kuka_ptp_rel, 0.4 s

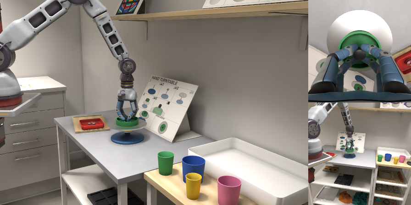R joints -12 46 106 0 28 -149, 722 110 109, -1 0 -100, -94 33 0, 6, tips 19 -11 146, 18 10 146, -18 12 146, -18 -11 146. Torso joints 551. Base. Camera 779 -1285 523, 5 97 -24, 100 -5 1

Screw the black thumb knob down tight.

PTP_REL {A1 -0.05, A2 -0.04, A3 0.12, A4 0.01, A5 -0.20, A6 48.86}
GRIP(0.0)
SET_thumb({thumb_x -0.8, thumb_y -1.4, thumb_z 0.2})
SET_index({index_x 0.0, index_y 1.1, index_z 0.4})
SET_middle({middle_x 0.0, middle_y -0.1, middle_z -0.1})
SET_ring({ring_x 0.0, ring_y -0.3, ring_z 0.1})
